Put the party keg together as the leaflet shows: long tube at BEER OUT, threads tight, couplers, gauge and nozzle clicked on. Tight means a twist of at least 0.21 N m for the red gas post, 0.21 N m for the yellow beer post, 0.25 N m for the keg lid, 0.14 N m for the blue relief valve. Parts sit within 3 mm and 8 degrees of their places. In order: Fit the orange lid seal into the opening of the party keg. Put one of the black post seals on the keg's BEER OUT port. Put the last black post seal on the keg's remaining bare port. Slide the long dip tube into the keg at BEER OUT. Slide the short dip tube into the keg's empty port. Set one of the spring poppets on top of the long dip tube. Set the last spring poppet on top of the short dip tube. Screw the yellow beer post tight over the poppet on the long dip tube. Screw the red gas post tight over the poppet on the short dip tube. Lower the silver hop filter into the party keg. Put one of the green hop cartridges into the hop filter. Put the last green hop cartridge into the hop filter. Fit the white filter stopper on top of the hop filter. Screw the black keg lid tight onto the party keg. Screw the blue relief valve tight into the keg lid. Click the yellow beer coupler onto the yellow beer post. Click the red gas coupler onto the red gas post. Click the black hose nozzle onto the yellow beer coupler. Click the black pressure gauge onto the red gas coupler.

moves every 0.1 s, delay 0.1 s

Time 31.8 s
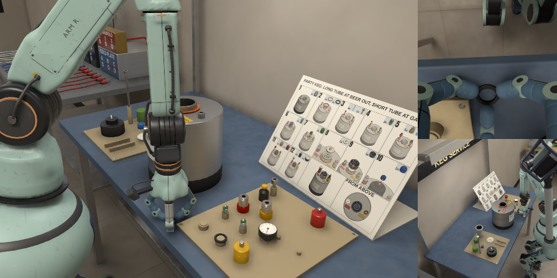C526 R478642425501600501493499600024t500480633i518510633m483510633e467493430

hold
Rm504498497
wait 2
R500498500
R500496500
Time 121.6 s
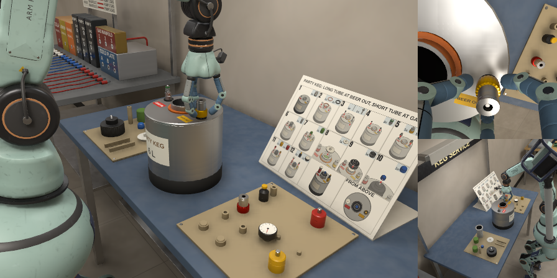C526 R495582465500600501550501414040t500472647i524513646m476514646e429475429

R500500500500445500500
R500500500500445500500
R500500500500445500500
R500500500500445500500
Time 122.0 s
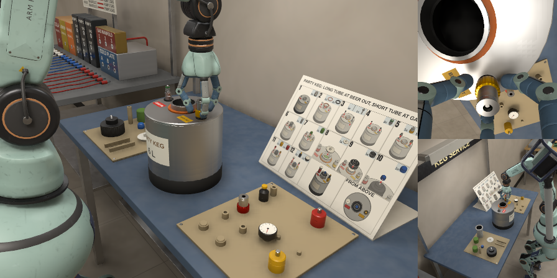C526 R495582465501600501598499479040t500472647i524513646m476514646e429475429

R500500500500445500500
R500500500500445500500
R500500500500445500500
R500500500500445500500
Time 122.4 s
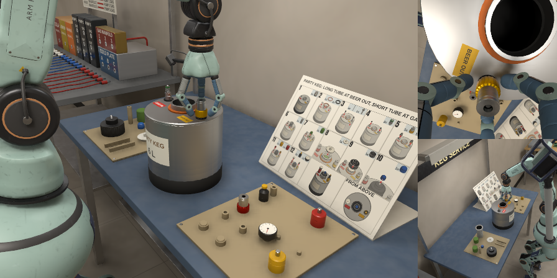C526 R495582465501600501581499559040t500472647i524513646m476514646e429475429

R500500500500446500500
R500500500500445500500
R500500500500444500500
R500500500501445500500
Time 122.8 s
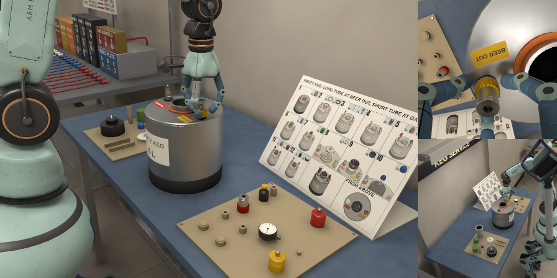C526 R495582465500600500512500599040t500472647i524513646m476514646e429475429

R500500500501445499500
R500500500500446499500
R500499500500445500500
R500500500500457500500
